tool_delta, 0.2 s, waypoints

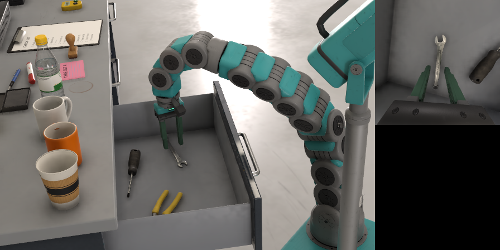R -119 1007 1534, 1 100 0, -93 1 -36, 36. Camera 1044, -4 53 85, 100 7 0

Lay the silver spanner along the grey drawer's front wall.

R499501514499500502500
